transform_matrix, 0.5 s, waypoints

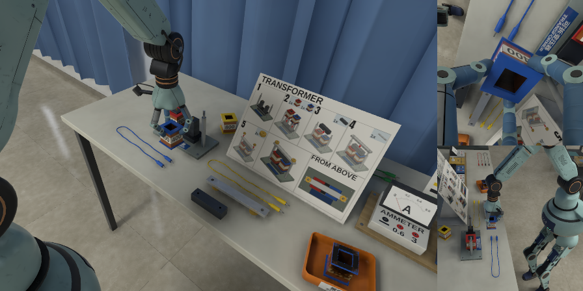R 469 -44 943, 1 0 -100, 94 -34 1, 48, tips 0 -30 145, 29 15 146, -30 16 146. Base. Camera -102 -390 1423, 73 24 -63, 36 -93 5
matrix: 0.344 0.939 0.007 0.469 0.939 -0.344 0.001 -0.044 0.003 0.007 -1.000 0.943; gripper: 0.048; thumb: 0.000 -0.030 0.145; index: 0.029 0.015 0.146; middle: -0.030 0.016 0.146
base: 0.000 0.000 0.000

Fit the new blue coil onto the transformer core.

matrix: 0.306 0.952 0.007 0.577 0.952 -0.306 0.008 -0.051 0.010 0.004 -1.000 0.995; gripper: 0.033; thumb: 0.000 -0.021 0.142; index: 0.012 0.007 0.139; middle: -0.012 0.008 0.140
